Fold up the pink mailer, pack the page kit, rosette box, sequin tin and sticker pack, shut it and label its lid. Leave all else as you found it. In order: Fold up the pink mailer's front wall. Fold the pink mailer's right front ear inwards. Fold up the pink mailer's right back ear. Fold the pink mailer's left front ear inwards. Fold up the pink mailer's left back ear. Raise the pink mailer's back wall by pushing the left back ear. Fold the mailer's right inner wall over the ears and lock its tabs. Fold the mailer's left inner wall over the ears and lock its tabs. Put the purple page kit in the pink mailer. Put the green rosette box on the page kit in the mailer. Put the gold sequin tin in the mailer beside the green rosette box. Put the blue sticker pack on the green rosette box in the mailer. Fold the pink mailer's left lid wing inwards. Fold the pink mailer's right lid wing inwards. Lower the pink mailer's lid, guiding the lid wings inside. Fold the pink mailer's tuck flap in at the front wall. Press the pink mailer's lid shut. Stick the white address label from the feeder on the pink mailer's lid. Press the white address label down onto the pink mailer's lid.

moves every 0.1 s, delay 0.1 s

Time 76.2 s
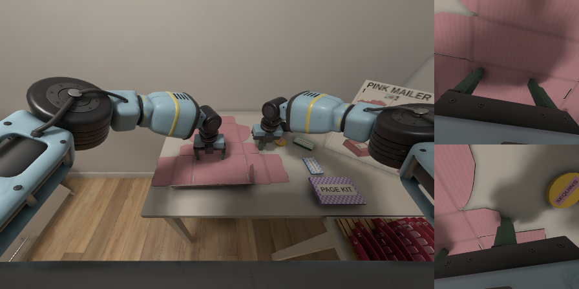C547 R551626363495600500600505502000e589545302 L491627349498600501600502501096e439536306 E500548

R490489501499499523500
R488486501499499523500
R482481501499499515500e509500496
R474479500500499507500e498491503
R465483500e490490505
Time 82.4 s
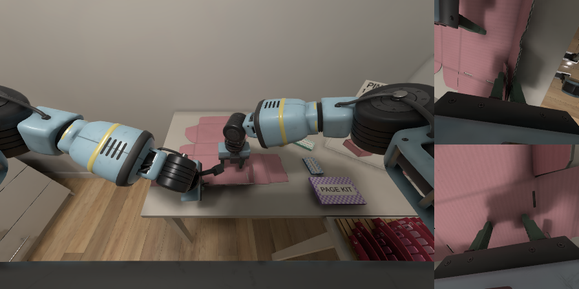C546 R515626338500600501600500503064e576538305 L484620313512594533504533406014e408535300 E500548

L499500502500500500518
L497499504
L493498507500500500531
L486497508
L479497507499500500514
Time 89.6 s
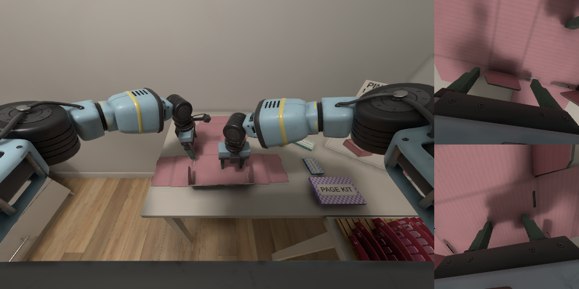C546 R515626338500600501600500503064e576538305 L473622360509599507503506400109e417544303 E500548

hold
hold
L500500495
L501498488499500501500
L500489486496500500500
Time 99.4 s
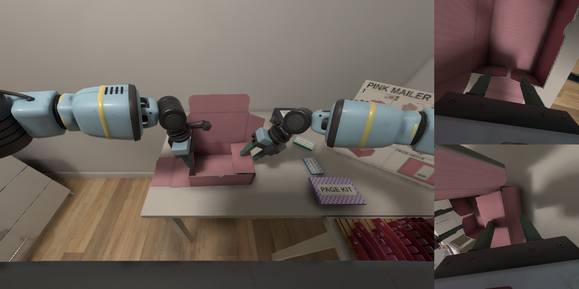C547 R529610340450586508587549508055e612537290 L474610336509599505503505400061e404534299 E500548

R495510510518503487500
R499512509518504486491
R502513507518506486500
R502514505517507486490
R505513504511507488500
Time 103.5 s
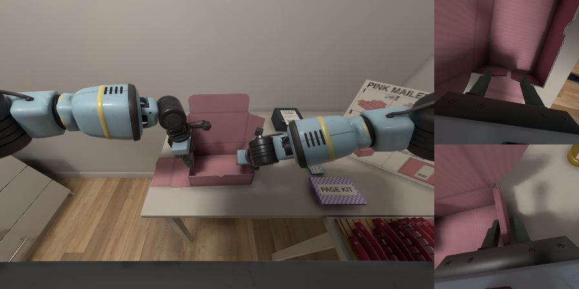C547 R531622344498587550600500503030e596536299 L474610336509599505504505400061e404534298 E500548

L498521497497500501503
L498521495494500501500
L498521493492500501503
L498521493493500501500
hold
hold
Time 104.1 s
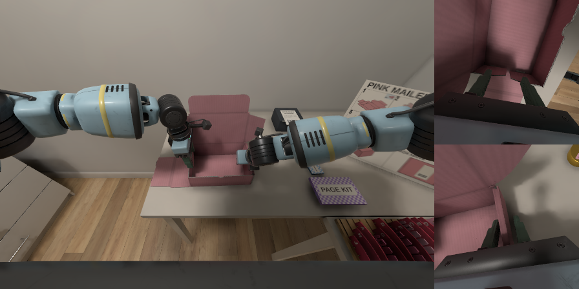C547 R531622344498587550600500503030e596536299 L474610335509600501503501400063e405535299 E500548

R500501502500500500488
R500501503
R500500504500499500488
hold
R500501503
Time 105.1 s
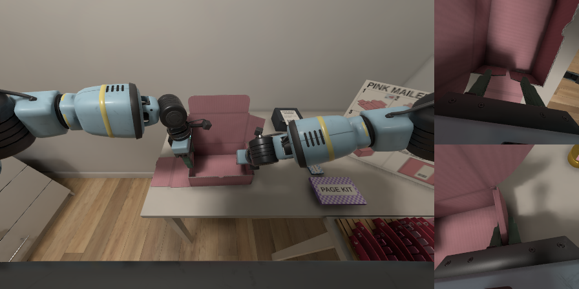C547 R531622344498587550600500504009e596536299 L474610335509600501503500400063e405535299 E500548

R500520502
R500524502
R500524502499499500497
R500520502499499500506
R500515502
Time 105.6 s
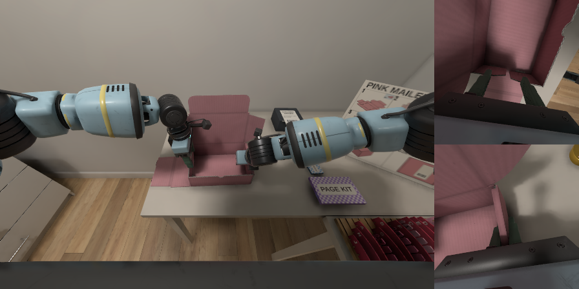C546 R531623345498587550600500504009e595537300 L474610336509600500504500400063e405535299 E500548

R500511502
R500510502
hold
L497520496
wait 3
R499510502500500500490 L501518496
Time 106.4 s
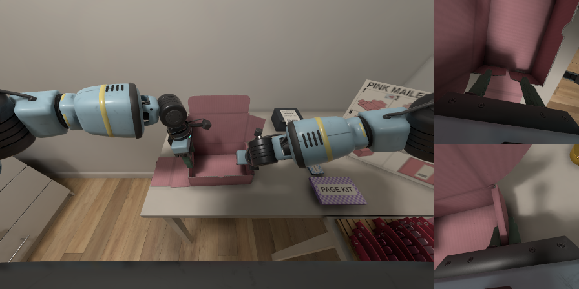C546 R531623345498587550600500504009e596537299 L474610335509600500503500400063e405535299 E500548

R499509502 L503513496498500501460
R499507502 L500499497499498501460
R500505502 L492486496499494501460
R505505502 L475483492500484501460e478485488
R511505501 L461494483499474503465e468487482
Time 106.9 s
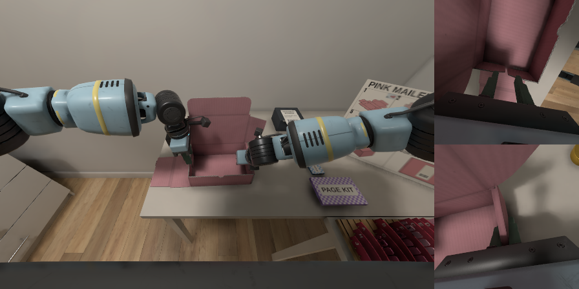C547 R531623344498587549600500504009e596536298 L472606333508600500510499401027e404533298 E500548

R514505500 L464503485498468503500e472495484
R514505499 L475506493497468502500e483500490
R515505500 L481506498498468501500e489500493
R514505500 L482507500498467501500e490498493
R508507499501500497500 L481508501498467502500
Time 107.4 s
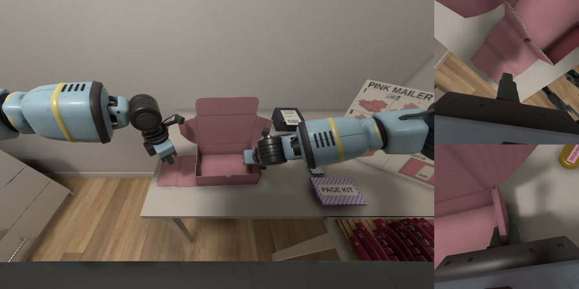C547 R538623345498587549600500504009e601536296 L456607327503600501563498423000e392530291 E500548

R502509499501499495500 L481508502498468502500
L481511502499468501500
L480512505499468501500
L476519510499467501500e493508496
L474526515499469500500e496510498
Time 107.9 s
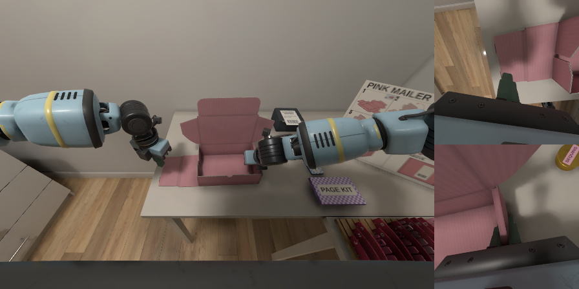C547 R538624345499587549600498504009e601536296 L446612329500600500596500473000e387532288 E500548

L480532514500477499500
R501509500 L487533510500485500500
L495523505500493500500
hold
L500501501500500500500
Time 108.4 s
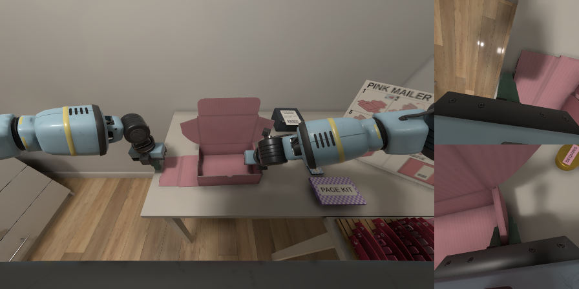C547 R539624345499587549600498504009e601536296 L438626334500600499600500504000e386539288 E500548

hold
hold
L501505500
L502508500
L504507501
L506503501
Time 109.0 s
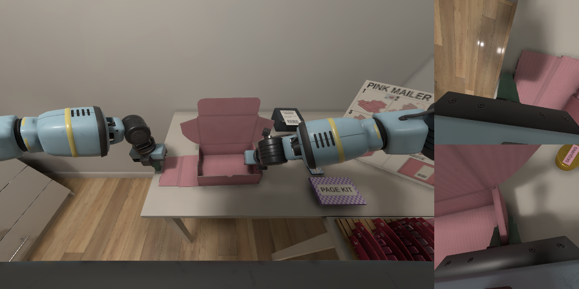C547 R539624345499587549600498504009e601536296 L438627334500600499600500504000e387540288 E500548

L508501501
L509501501
hold
hold
L507499501
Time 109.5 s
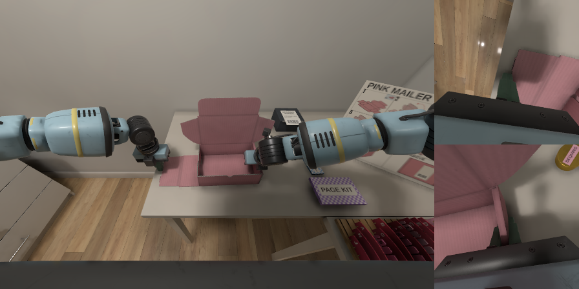C547 R539624345499587549600498504009e602536296 L440628334498600499600502504000e389540290 E500548

L507496501501501498500
L508491501501502497500
L508487501500501496500
L509484501500501495500
L509481501500501494500e495490496
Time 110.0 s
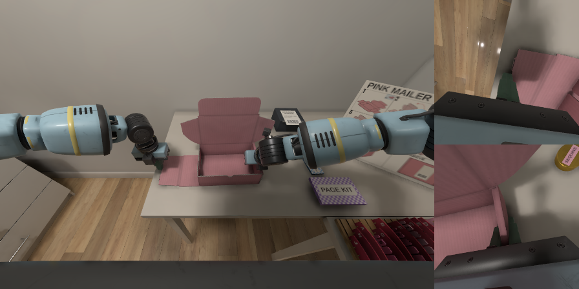C547 R539624345499587549600498504009e602536296 L441625334500600500600500504000e388539289 E500548

L511481501500500492500
L511483501500500492500
L513486501500500493500
L516489501501501493500
L518494501501501493500
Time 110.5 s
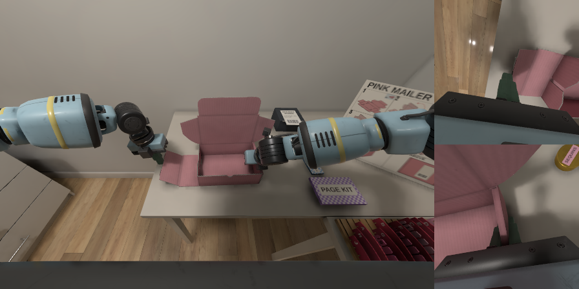C547 R539623345499587549600498504009e602536296 L445615334510599500599490504000e385535287 E500548

L519499501500500492500
L519509501500500491500
L517519501500500490500
L512523501500500489500
L508522501500500488510
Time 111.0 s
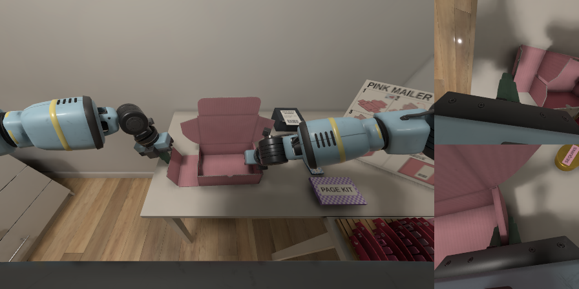C547 R539623345499587549600498504009e601536296 L453616334524597501597476503000e385539287 E500548

L507509501500500486509
L512497501500501483524e489511490
L515489501500501481500e489509489
L513483501501500480528
L515487501501500480500
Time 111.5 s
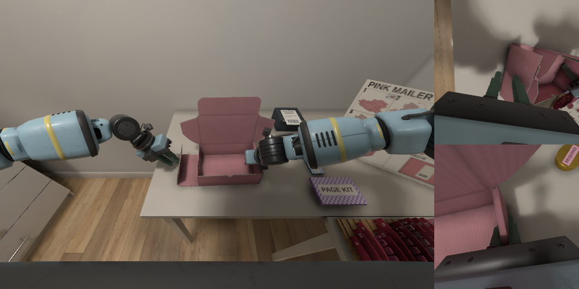C547 R539623345499587549600498504009e601535296 L458616334551586501586449503028e379546281 E500548

L518492501500500481500
L513496501500500488500
hold
hold
hold
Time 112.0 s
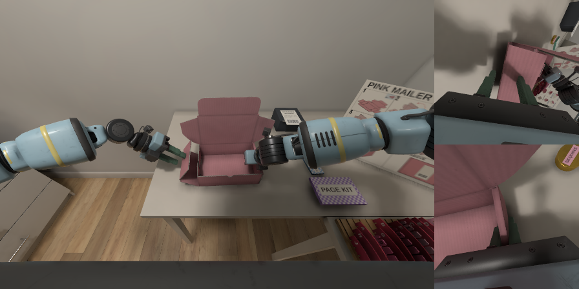C547 R539623345499587549600498504009e602536296 L465612335571571502571429502045e377553278 E500548

L510502500500499497506
L520502499500499496500
L525500499499500501500
L525498500499500508503e518485520
L525498501501500514500e522473524
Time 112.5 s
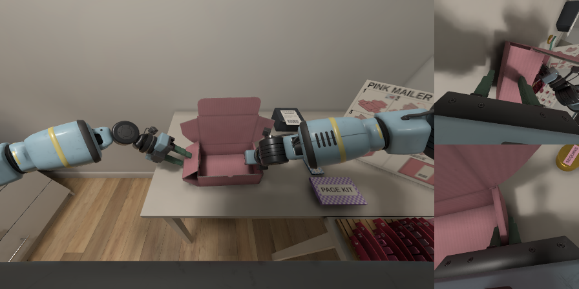C547 R539623345499587549600498505009e602536296 L471612334572569503569428503051e380554280 E500548

L523498502503500518500
L522499504507499518500
L520500506510499517500
L515504509513498516500
L510507511516497514495
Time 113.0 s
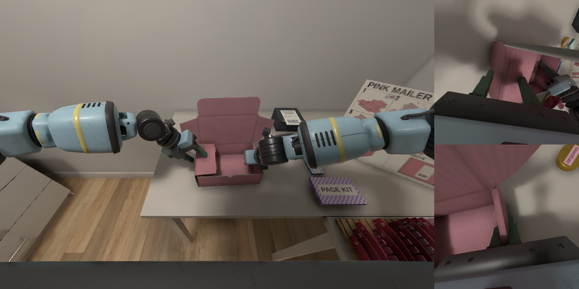C547 R539623345499587549600498505009e602536296 L483611336549586511587450498054e393539293 E500548

L505510510518496514500
L500512509518495516492
L498514506517494516500
L498515504514493514489
R500509500 L496514502509493512500
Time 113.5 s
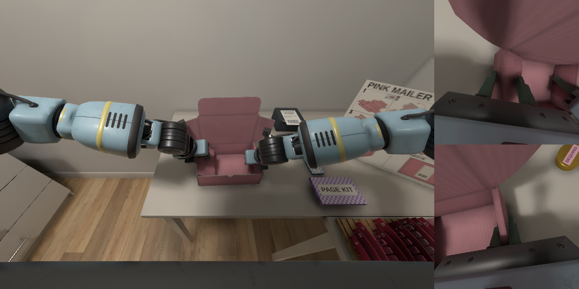C547 R539623345499587549600498504009e602536296 L484615340522588542598479494042e406533299 E500548

L497514500503495510490
L495515499499495509500e519502506
L497515499498496507490
L496514499498497504500
L498515500498499501491
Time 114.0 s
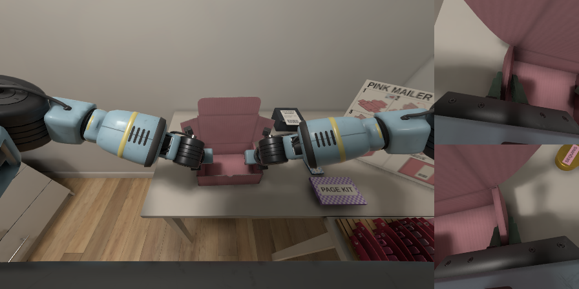C547 R539623345499587549600498504009e601536296 L481619341499586551600499503017e416533302 E500548

L498515500
L500516500
hold
hold
hold
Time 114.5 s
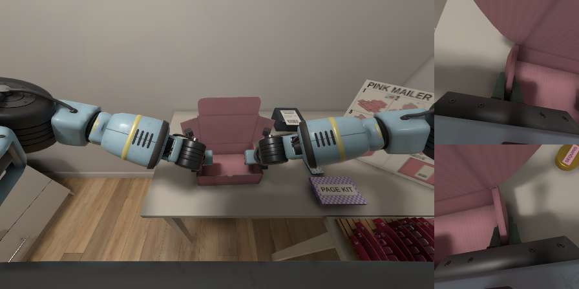C547 R539623345499587549600498504009e601536296 L480621341497585552600501505009e417535303 E500548

hold
hold
L501516499
L501522499
L501526499
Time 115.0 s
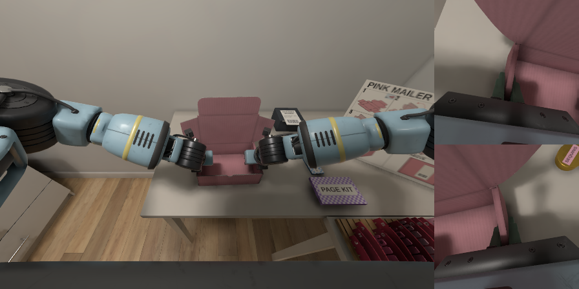C547 R539623345499587549600498504009e601536296 L480621341497586552600501505009e417535303 E500548

L502525499
L501524499
L501521500
L501517500e500507500
L501512501
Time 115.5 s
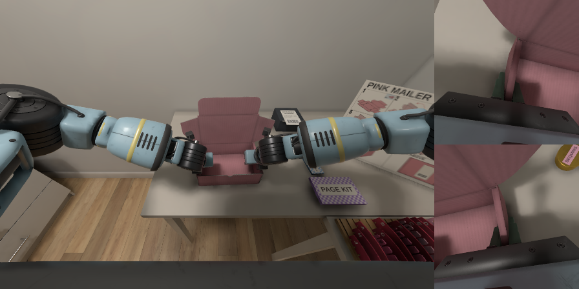C546 R539623345499587549600498504009e602536297 L480624341496587550600501505009e418537303 E500548

hold
L502511501
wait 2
R500509500502500497523 L501511501500501499523
hold
L501511501
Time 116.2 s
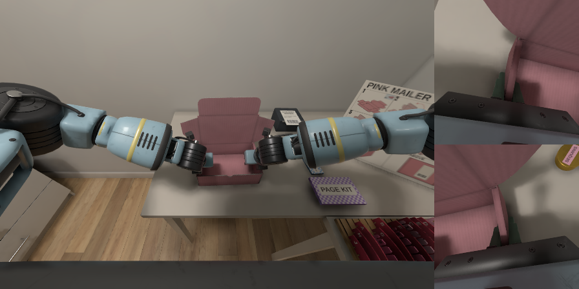C547 R539624345500587549600498504010e601536297 L480625341496587549600501505010e418537303 E500548

hold
hold
hold
hold
hold
R499488496499500500500e503489498 L499490498500500501500
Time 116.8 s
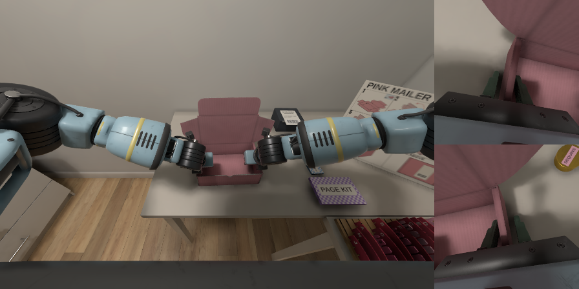C547 R539624345501587549600497504032e601536297 L481625340498588548600500504032e417537303 E500548

R500467492497500501500e506476494 L498469494497500501500
R500450492497500501500e512468489 L499452492497500500500
R502450489495499501540e513469487 L497450488496501499528
R512463486494492500540e520475482 L487460481494507498500e492482493
R524477485493483497540 L475470474494513497500
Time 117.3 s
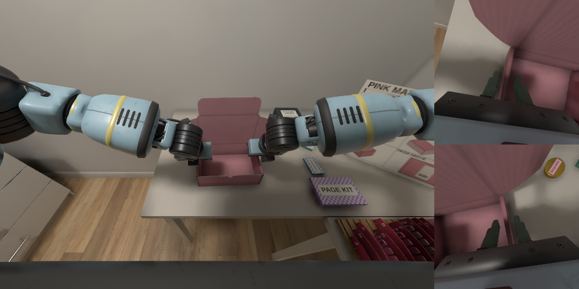C547 R539606341499590543600498505037e605524292 L480608336499590543600500503032e413526300 E500548

R535492481493476495540 L463484466494519495500
R541497480494472494540e541505467 L457489463494523493500e431496455
R544503479493470493529e540513465 L454496460493524493500
R545504480493470493500 L454496460494524493500
R545504481494470493500e531516465 L454496460494524494500
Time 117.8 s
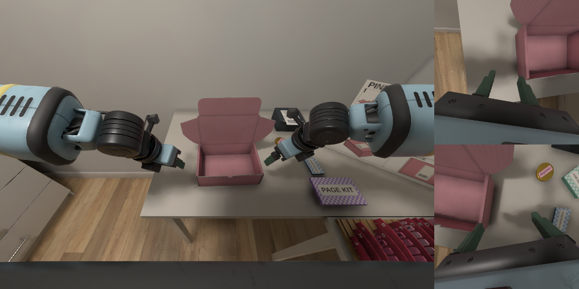C547 R558600331492595530588493547109e624522276 L462598318520593529595489470055e381521280 E500548

R545503480494470493500e526518465 L453496459494524494500
R547503480493470493500e522514467 L453496458494525494500e458533429
R546504480493470493500e517510470 L456497461494523494500
R546502481494470493500e514509472 L472498475496515496500
R547503480494469493500e512510473 L490500491
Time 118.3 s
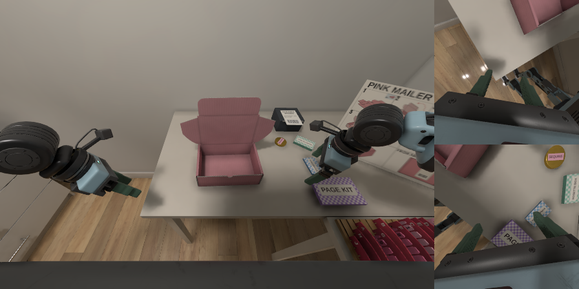C547 R583602320492599513549493587110e638530257 L438595296540591506571473435060e358534245 E500548

R548504481493469493500e512512474 L499501499
R545503482494472493500
R528502488496483495500 L499501500499500500500
L499501500
R500500501500499499500
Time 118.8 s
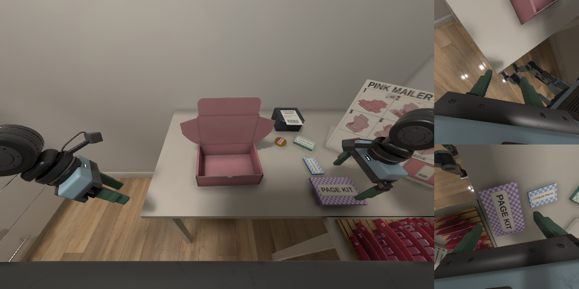C547 R605603310499600500502500600110e644535244 L436595294542591502567470432060e356536241 E500548

hold
hold
hold
R500500499 L500500499
L500499498
hold
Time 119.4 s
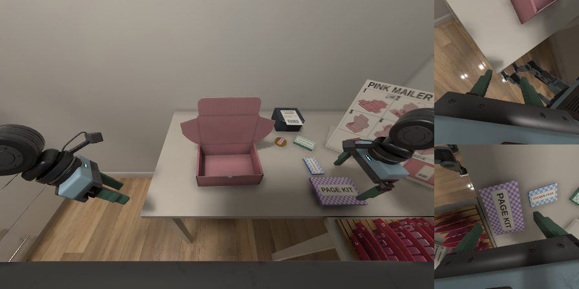C547 R605603310500600500501500600110e644535244 L436595293542591501567470432060e356536241 E500548

hold
hold
R500516497
R500530495
R500533496 L500500500
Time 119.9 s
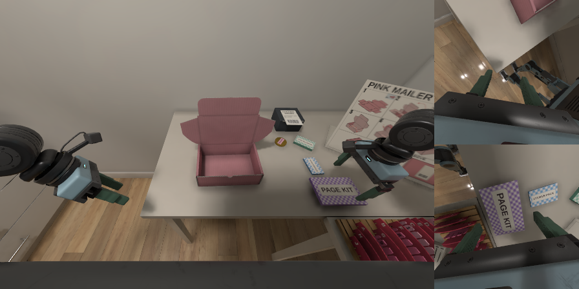C547 R605605310500600500501500600110e644536244 L436595293542591502567470432060e356536241 E500548

R499526498
R500522499
R500517499
R500510500
hold
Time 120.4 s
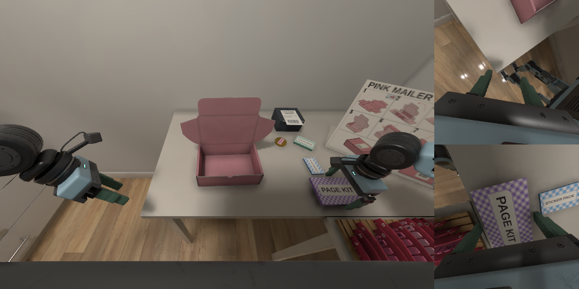C547 R605619308500600500501500600110e643538246 L436594293542591502567470432060e356536241 E500548

hold
R500500500500500500480
hold
hold
hold
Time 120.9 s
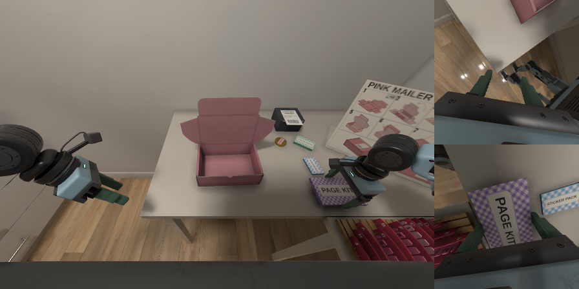C547 R605620308500600500501500600097e643538246 L436594293542591502567470432060e356536241 E500548

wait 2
R499480500500500500490
R494462502
R476462507500499500500
R457475512
R444486517
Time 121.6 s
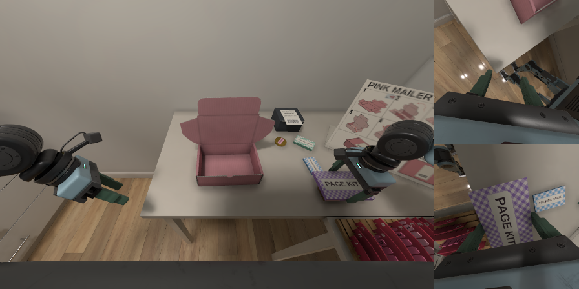C547 R600608310500600501500499600097e643536247 L436594293542591502567470432060e356536241 E500548

R439493518499499500500
R436495518
R436495518e463488551
R436495518501499501500e458489548
R437495519501499500500e455491544
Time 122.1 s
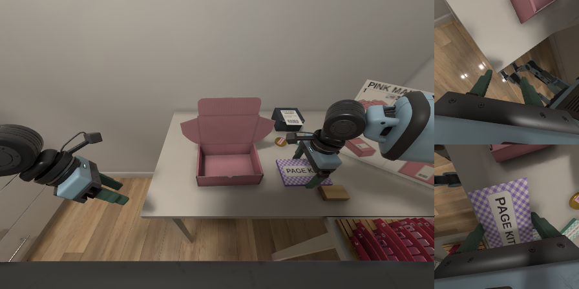C547 R568603319500600499499501600097e628530274 L436595293542591502567470432060e356536241 E500548

R437496519500499500500e451494541
R437495519e448498537
R437496518500499501500e448499531
R437495518e444498527
R436494519501499500500
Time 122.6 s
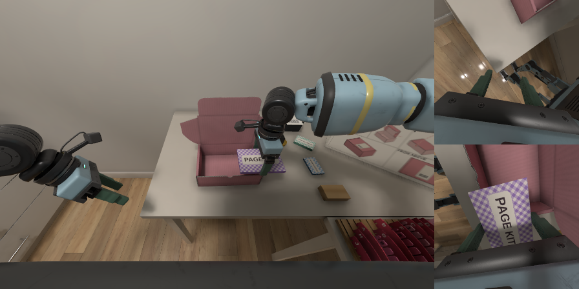C547 R534601329500600499497501600097e601527295 L436594293542591501567470432060e356536240 E500548

R441496517501499500500
R464498510
R488499504 L500500500
hold
hold
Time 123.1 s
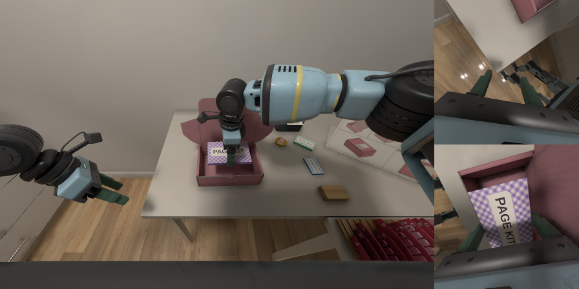C547 R510599335500600500496500600097e579528303 L436595293542591501567470432060e357536241 E500548

hold
hold
R501515499
R502530498e499514502
R501539498e498518502
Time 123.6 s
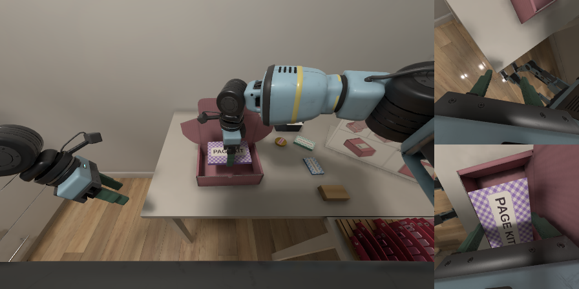C547 R510601336500600500496500600097e579530303 L436595293542591502567470432060e356536241 E500548

R500538500e496518502
R500536500
R500532500500500500500
R500524500
R500515500500500500510
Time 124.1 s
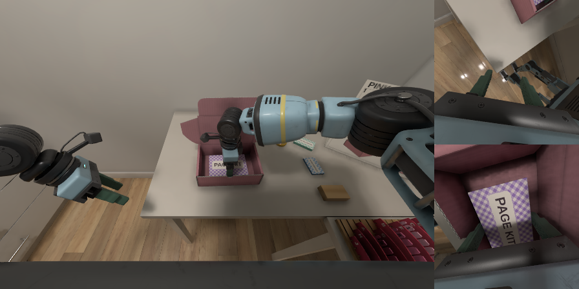C547 R511621335500600500496500600097e576540304 L436595293542591502567470432060e356536241 E500548

R500507500500500500507
hold
hold
hold
hold
R500475500
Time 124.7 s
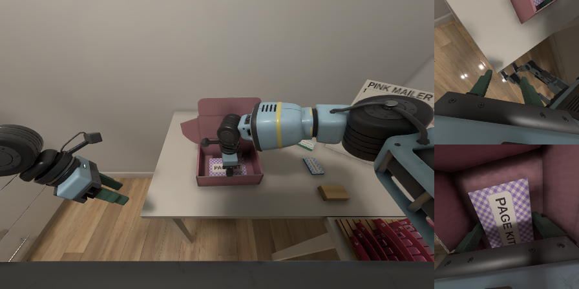C547 R511625335500600500496500600104e576543304 L436595293542591502567470432060e356536241 E500548

R500451500e508471498
R502439500e510463496
R508445499500501500477e514468494
R528462498500505501500e530477490
R549482497500509503500
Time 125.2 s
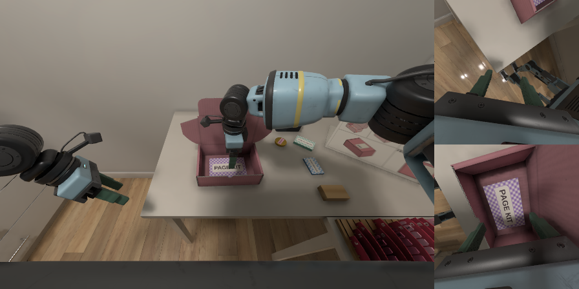C547 R513601335499600501498499600087e580530303 L436595293542591502567470432060e356536241 E500548

R560492497500511504500
R562495497501511503500
R562497497501511503500e553499470
R561498498501511503500e549500467
R561500505501511503500e542504468
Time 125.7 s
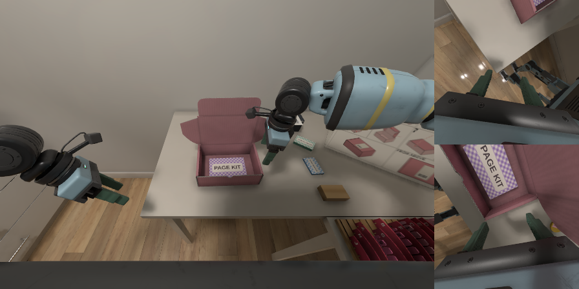C547 R546597334493600503518498598081e609527290 L436595293542591502567470432060e356536241 E500548

R559503514500511503500e532508473
R556507525500512503500e521509481
R551511533501512503500e511512491
R547513538501511503500e502511500
R547514541501511503500e497512505
